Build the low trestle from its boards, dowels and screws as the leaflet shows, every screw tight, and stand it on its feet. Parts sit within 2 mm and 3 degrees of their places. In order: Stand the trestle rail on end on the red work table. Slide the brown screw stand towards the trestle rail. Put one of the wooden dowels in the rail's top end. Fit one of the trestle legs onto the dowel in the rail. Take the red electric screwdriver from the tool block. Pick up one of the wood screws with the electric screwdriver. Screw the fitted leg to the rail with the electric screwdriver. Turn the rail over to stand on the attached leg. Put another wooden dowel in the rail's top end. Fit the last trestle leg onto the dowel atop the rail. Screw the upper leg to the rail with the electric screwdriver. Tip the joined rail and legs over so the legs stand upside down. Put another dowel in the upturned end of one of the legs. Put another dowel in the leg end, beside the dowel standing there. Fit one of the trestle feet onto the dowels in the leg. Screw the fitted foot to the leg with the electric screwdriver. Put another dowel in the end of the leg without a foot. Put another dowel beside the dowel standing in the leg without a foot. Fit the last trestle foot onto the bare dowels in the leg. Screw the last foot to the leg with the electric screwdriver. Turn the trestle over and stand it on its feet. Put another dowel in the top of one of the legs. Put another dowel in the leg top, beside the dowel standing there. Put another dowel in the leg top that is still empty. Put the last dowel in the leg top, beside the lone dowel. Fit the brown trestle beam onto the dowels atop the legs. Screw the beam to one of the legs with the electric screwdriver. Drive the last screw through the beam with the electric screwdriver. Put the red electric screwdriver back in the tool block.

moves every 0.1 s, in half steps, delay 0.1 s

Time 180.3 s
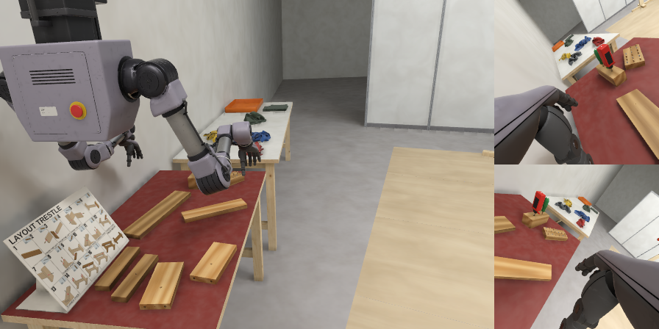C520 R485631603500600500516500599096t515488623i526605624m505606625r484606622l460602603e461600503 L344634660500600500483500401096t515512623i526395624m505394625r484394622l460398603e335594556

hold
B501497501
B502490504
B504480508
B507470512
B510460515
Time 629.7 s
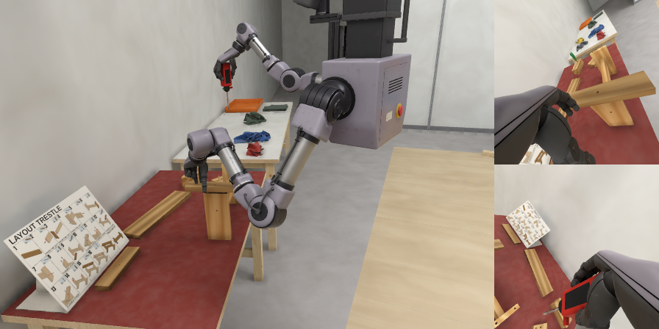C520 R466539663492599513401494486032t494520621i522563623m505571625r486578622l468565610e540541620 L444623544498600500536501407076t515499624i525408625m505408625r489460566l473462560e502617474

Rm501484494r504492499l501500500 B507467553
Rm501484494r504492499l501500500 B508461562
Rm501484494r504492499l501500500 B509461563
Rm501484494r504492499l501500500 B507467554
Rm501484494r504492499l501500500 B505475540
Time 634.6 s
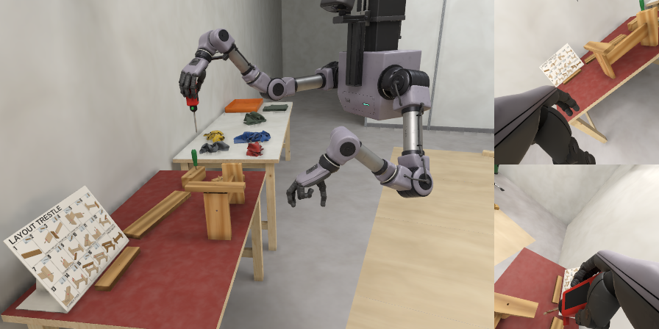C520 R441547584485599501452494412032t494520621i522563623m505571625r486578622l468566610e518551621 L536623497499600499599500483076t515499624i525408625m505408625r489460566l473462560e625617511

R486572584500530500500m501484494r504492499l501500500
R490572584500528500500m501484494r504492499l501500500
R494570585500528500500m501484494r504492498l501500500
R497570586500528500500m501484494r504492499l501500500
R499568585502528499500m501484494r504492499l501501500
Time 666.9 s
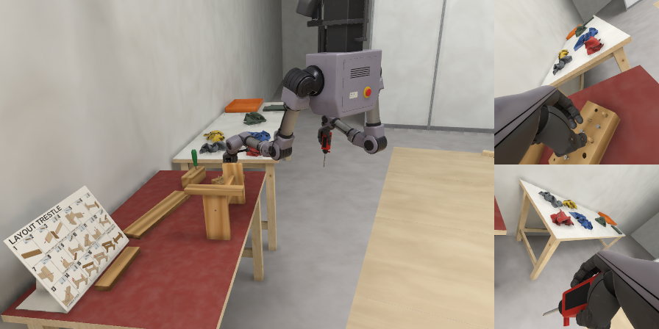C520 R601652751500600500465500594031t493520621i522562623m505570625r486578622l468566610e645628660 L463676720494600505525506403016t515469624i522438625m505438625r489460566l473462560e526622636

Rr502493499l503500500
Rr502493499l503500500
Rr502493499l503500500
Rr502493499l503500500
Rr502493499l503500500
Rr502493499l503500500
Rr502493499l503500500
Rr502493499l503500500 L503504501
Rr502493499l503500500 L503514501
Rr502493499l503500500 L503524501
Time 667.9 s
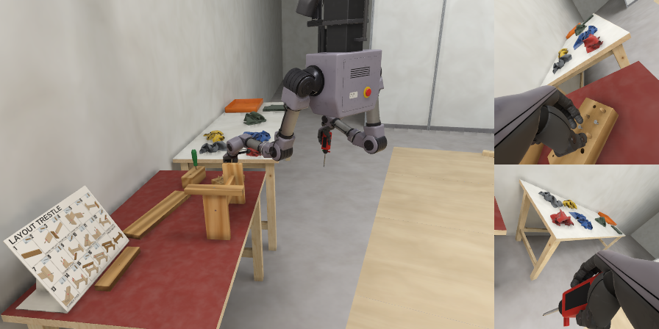C520 R601652751500600500465500594031t493520621i522562623m505570625r486578622l468566610e645628660 L463677719493600504525506403016t515469624i522438625m505438625r489460566l473462560e526622636

Rr502493499l503499500 L500528500
Rr502493499l503499500 L500526500
Rr502493499l503500500 L500520500
Rr502493499l503500500 L500514500
Rr502493499l503500500
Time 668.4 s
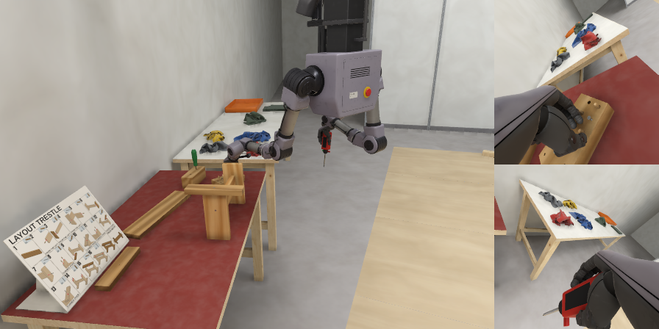C520 R601652751500600500465500594031t493520621i522562623m505570625r486578622l468565610e645628660 L464684719493600504525506403016t515469624i522438625m505438625r489460566l473462560e526622636

Rr502493499l503500500
Rr502493499l503500500 Lm500501500
Rr502493499l503500500 Lt500497500i500504500m500504500
Rr502493499l503500500 Lt500496500m500505500
Rr502493499l503500500 Li500505500m500505500
Rr502493499l503500500 Lt500497500i500505500m500505500
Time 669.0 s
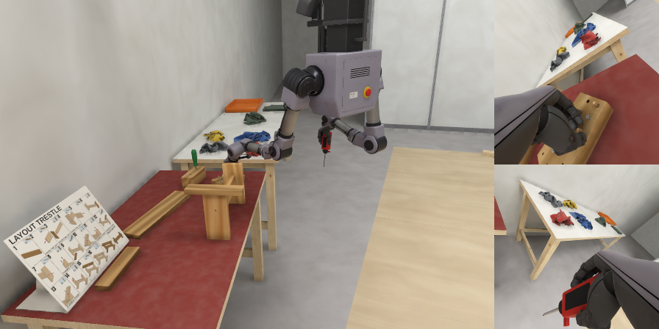C520 R601652751500600500465500594031t493520621i522562623m505570625r486578622l468566610e645628660 L464684719493600504525506403010t515466624i522441625m505441625r489460566l473462560e526622636

Rr502493499l503500500 Lt500497500i500505500m500505500
Rr502493499l503500499 Lt500497500i500505500m500505500
Rr502493499l503500499 Lt500496500i500505500
Rr502493499l503500500 Lt500498499i500501499m500501499
Rm500484493r502493499l503500500 Lt500495498i500501499m500502498r500500497l500500498
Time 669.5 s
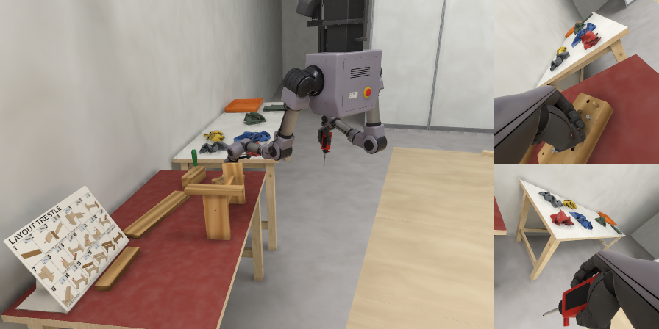C520 R601652751500600500465500594031t493520621i522562623m505570625r486578622l468566609e645628660 L464684719493600504525506403001t515463624i521447626m505448626r489460566l473462560e526622636

Rr502493499l503500500
Rr502493499l503500500 Lt500494498i500503499m500504498r500500497l500500497
Rm500484494r502493499l503500500 Lm500504499r500500497
Rr502493499l503500500 Lt500495499l500500498
Rr502493499l503500500 Lr500499497l500500498
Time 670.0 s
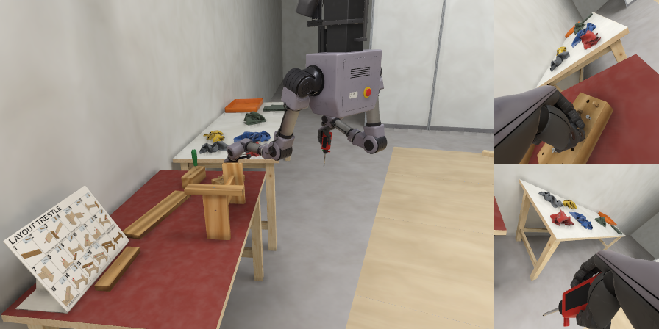C520 R601652751500600500465500594031t492520621i522561623m505570625r486578622l468566610e645628660 L464684719493600504525506403000t515462624i521448625m505448625r489460562l473462557e526622636

Rt518547484r502493499l503500500
Rr502493499l503500500
Rr502493499l503500500 Lm500504498l500499499
Rr502493499l503500500
Rr502493499l503500500
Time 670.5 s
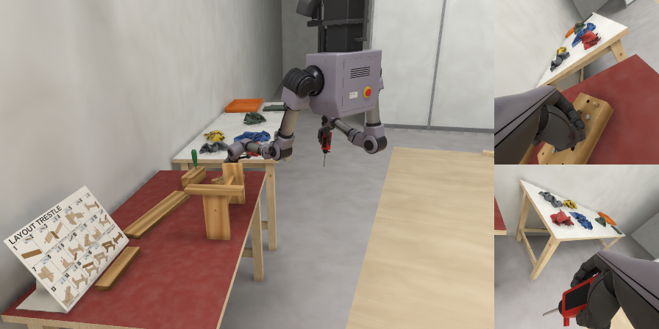C520 R601652751500600500465500594031t493520621i522561623m505570625r486578622l468566610e645628660 L464684719493600504525506403000t515462624i521448625m505448626r488459559l473462554e526622636

Rr502493499l503500500 L501494502
Rr502493499l503500500 L501474502
Rr502493499l503500500 L500450500
Rr502493499l503500500 L499422492500504500500
Rr502493499l503500500 L498412482500512500500
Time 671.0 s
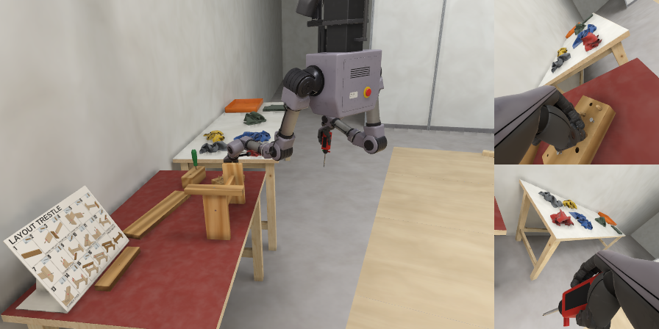C520 R601652751500600500465500594031t493520621i522561623m505570625r486578622l468566610e645628660 L464679719493600504525506403000t515462624i521448625m505448626r488459559l473462554e527622636

Rr502493499l503500500 L496426465500524500500t500493498m500505498r500499499l500499499
Rr502493499l503500500 L495442451499534498500t500492497i500503499
Rr502493499l503500500 L494452443499538498500i500504499r500499498l500499498
Rr502493499l503500500 L494452443502538499500
Rr502493499l503500500 L494452443501538497500r500500498
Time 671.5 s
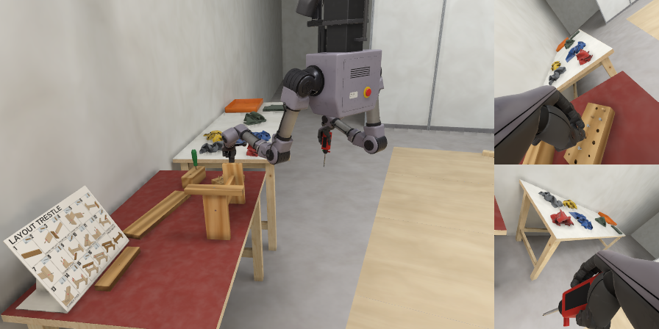C520 R601652751499600500465500594031t493520621i522561623m505570625r486578622l468566610e645628660 L463661709493600506503506400000t515461624i521448625m505448626r488457558l472460553e521624626

Rr502493499l503500500 L496452442499538498500l500499499
Rr502493499l503500500 L494452443499540498500
Rr502493499l503500500 L495452440499540498500
Rr502493499l503500500 L495452440501538497500
Rr502493499l503500500 L495452440502538499500
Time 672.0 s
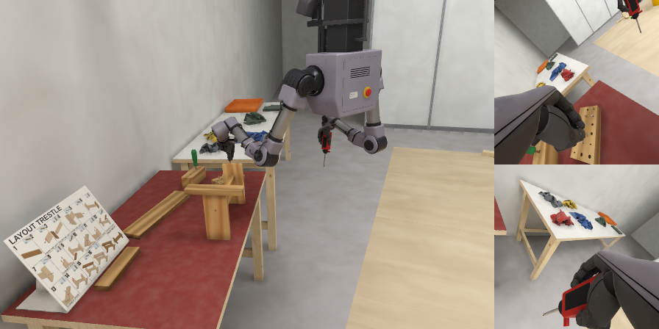C520 R601652752499600500465500594031t493520621i522561623m505570625r486578622l468566610e645628660 L462649694495600508470506405000t515461624i521449625m505448626r488458556l472459551e506620610

Rr502493499l503500500 L495454440500538500500
Rr502493499l503500500 L497452437499540498500
Rr502493499l503500500 L497454437499540498500
Rr502493499l503500500 L495456434499538498500
Rr502493499l503500500 L495460427499538498500
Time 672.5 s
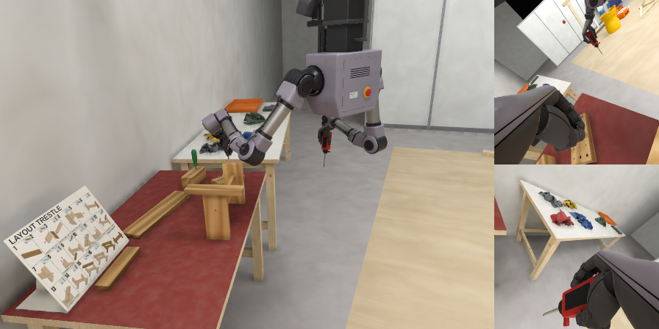C520 R601652751499600500465500594031t493520621i522561623m505570625r486578622l468566610e645628660 L462637679498600510440506421000t515461624i521449625m505448626r488458556l472459551e491610593

Rr502493499l503500500 L494466425497538499500
Rr502493499l503500500 L494476430497532499500
Rr502493499l503500500 L495484438497526499500
Rr502493499l503500500 L494490453499520498500
Rr502493499l503500499 L496494472499512498500
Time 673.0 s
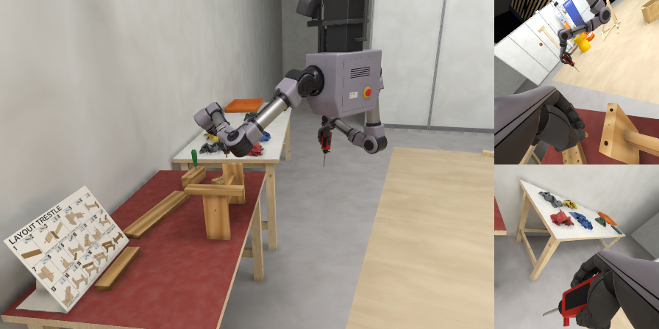C520 R601652751499600500465500594031t493520621i522561623m505570625r486578622l468566610e645628660 L461629661500600508419505442000t515461624i521449625m505448626r488458556l472459551e480593577

Rr502493499l503500499 Lt500495499i500502499m500504498
Rr502493499l503500500 L499500496m500503498r500500501l500501501
Rr502493499l503501500 Lr500500502
Rr502493499l503500500 L500500500l500501501
Rr502493499l503500500
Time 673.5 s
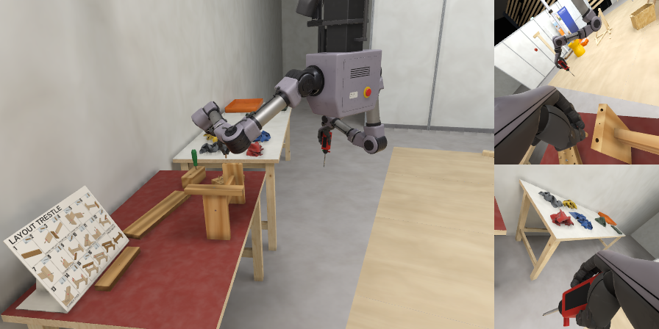C520 R601652751500600500465500594031t493520621i522561623m505570625r486578622l468566610e645628660 L460628657501600508416506446000t515462624i521449625m505448626r488458557l472460552e478589575

Rr502493499l503500500
Rr502493499l503500500
Rr502493499l503500500
Rr502493499l503500500
Rr502493499l503500500
Rr502493499l503500500 L499506496
Rr502493499l503500500 L497512491
Rr502493499l503500500 L496518489
Rr502493499l503500500 L497518491
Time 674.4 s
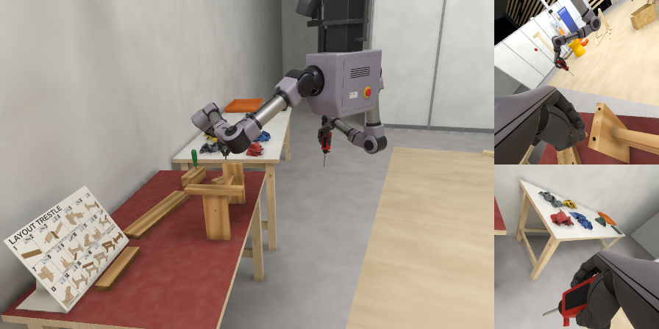C520 R601652751500600500465500594031t493520621i522561623m505570625r486578622l468566610e645628660 L460630656502600508416506446000t515462624i521448625m505448625r488457558l472461552e479589574

Rr502493499l503500500 L499518496500502500500
Rr502493499l503501500 L499516498
Rr502493499l503501500 L501514502
Rr502493499l503500500 L500510500
Rr502493499l503500500 L500508500
